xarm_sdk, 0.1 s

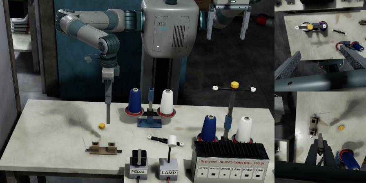R 658 -353 243, 1 0 -100, -100 8 -1, 15. L 657 122 538, 0 0 -100, 0 -100 0, 128. Base. Camera 2170 -398 1169, -86 10 -50, 9 100 4
right.set_servo_cartesian([658.2, -352.7, 242.9, -179.6, -0.1, -94.6])
right.set_gripper_position(101)
left.set_servo_cartesian([657.1, 121.8, 538.1, -179.9, 0.2, 0.0])
left.set_gripper_position(850)
base.move(0.0, 0.0, 0.0)

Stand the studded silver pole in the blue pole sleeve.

right.set_servo_cartesian([620.0, -303.9, 272.2, -179.7, 0.0, -95.1])
right.set_gripper_position(0)
left.set_servo_cartesian([657.2, 122.0, 537.8, -179.9, 0.1, 0.0])
